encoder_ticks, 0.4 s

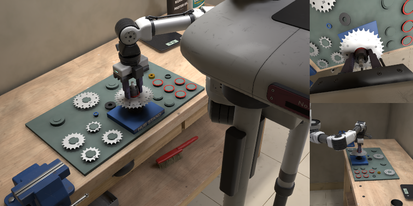R joints 64 98 -81 126 102 -92 68, 622 0 117, 0 1 -100, -9 -100 -1, 41. Torso joints 661. Base. Camera -149 628 840, 57 -54 -62, -71 -70 -6
2779,3165,1126,3481,3210,1004,2816,41,661,0,0,2048

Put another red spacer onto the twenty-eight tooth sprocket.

2779,3165,1127,3481,3210,1003,2816,56,661,0,0,2048
